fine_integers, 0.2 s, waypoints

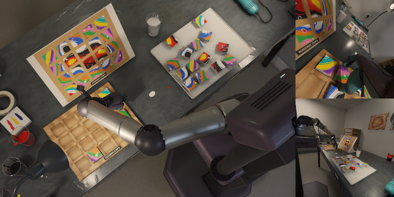R 425 358 31, -1 0 -100, 14 -99 0, 57, tips 16 13 124, 24 85 126, 8 85 125, -10 43 56, -22 42 51. Base. Camera -64 463 1448, 29 -17 -94, -51 -86 0
42471,35817,3121,-31311,-2182,116,5729,1574,1261,12352,2396,8465,12551,759,8515,12494,-1029,4291,5607,-2193,4173,5080,0,0,0

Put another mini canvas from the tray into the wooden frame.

42417,35875,3530,-31309,-2194,117,5700,1674,1361,12352,2395,8487,12552,749,8522,12494,-1065,4242,5571,-2153,4172,5073,2,1,1
